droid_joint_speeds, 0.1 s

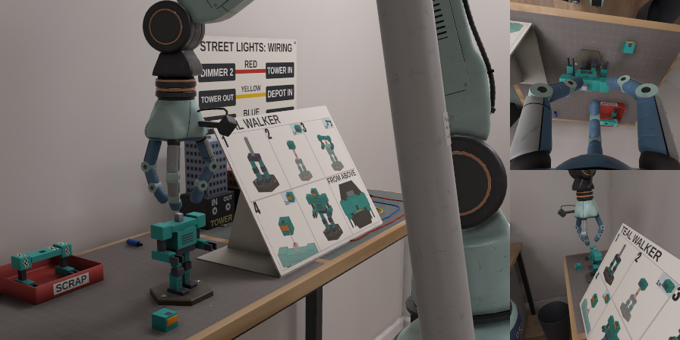R joints -21 -2 117 -6 54 -43, 342 126 167, 3 -1 -100, 39 92 0, 40, tips 0 -29 146, 25 14 146, -24 13 146. Torso joints 224. Base. Camera -304 788 370, 59 -79 -17, -80 -60 -1

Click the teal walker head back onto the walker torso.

[-0.63, 0.03, 0.04, -0.17, 0.05, 0.27, 0.68, 0.000, 0.000, 0.000, 0.000, 0.000, 0.000, 0.000, 0.000, 0.000, 0.000, 0.000, 0.000, 0.00]
